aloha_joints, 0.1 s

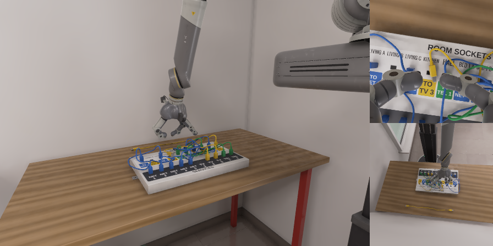R joints -41 56 -11 104 57 -1 59, 607 291 134, 38 7 -92, 19 -98 0, 22, tips 0 -24 158, 30 125 157, 0 21 160, -30 124 157. Torso joints 970. Base. Camera -247 561 404, 90 -37 -23, -38 -92 -1
[-0.719, 0.983, -0.200, 1.811, 1.002, -0.012, 1.024, 0.14, 0.000, -0.024, 0.158, 0.030, 0.125, 0.157, 0.000, 0.021, 0.160, -0.030, 0.124, 0.157, 0.970, 0.000, 0.000, 0.000]

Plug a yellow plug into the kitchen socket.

[-0.880, 1.044, -0.432, 1.733, 0.938, 0.288, 1.035, 0.14, 0.000, -0.023, 0.158, 0.030, 0.126, 0.156, 0.000, 0.022, 0.160, -0.030, 0.124, 0.157, 0.970, 0.000, 0.000, 0.000]
